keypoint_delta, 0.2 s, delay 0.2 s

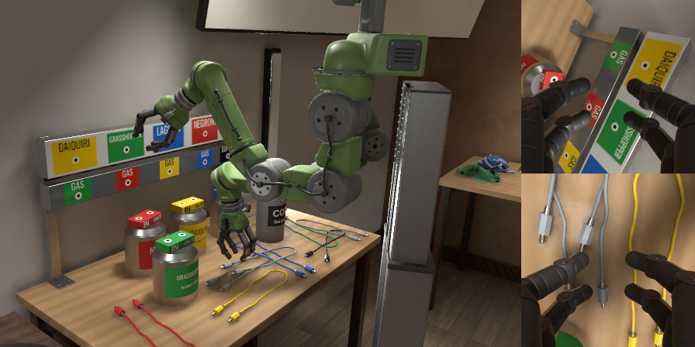R -44 672 1380, 17 99 2, 85 -13 -52, 34, tips 18 -25 147, 18 25 146, -18 25 146, -18 -25 146. L -303 297 1302, -70 70 18, -70 -71 3, 33, tips 18 25 147, 18 -25 146, -18 -25 146, -18 24 146. Base. Camera 767, 1 28 96, 100 -4 0

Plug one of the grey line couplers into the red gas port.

R501499496496501504504500499t500500500i500500500m500500500r500500500 L501499495498497500504503500t500500500i500500500m500500500r500500500 B500500500
